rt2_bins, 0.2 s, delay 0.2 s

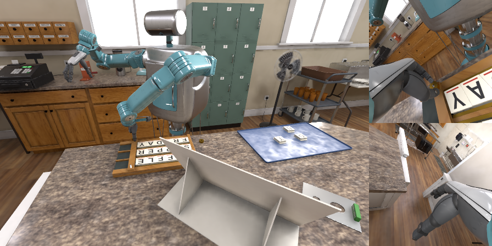R 421 -342 315, 0 0 -100, 100 0 0, 96, tips 15 -12 123, 21 106 124, 4 106 125. L 409 31 55, 0 -1 -100, 54 84 0, 9, tips 16 -30 124, 15 -63 125, 7 -45 63. Base. Camera 864 675 542, -72 -51 -48, -57 82 -1

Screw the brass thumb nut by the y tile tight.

0 128 128 128 128 128 128 0 128 128 128 128 128 128 128 128 128 128 128 128 127 127 122 224 127 132 129 127 125 129 128 128 128 128 128 128
